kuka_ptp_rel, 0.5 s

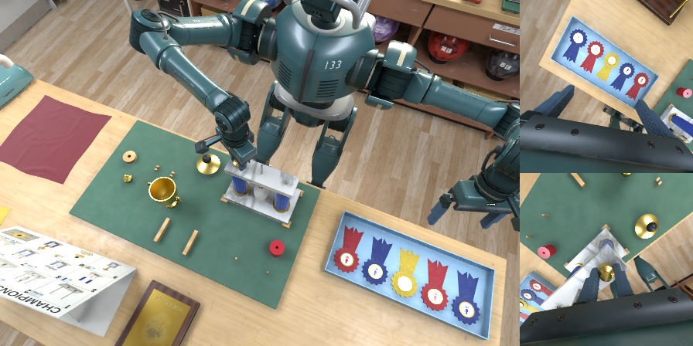R joints 120 28 -106 103 -64 83 99, 415 -81 224, 0 1 -100, -48 -88 -1, 26. L joints 116 84 -84 105 -87 110 -140, 382 463 295, 20 7 -98, 34 -94 1, 110. Torso joints 406. Base. Camera 771 136 984, -41 -18 -90, -41 91 1

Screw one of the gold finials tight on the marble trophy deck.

R: PTP_REL {A1 3.35, A2 -1.45, A3 -4.25, A4 -0.37, A5 3.09, A6 -2.46, A7 34.35}
R: GRIP(0.0)
L: PTP_REL {A1 0.02, A2 0.04, A3 0.01, A4 0.07, A5 0.01, A6 0.01, A7 0.03}
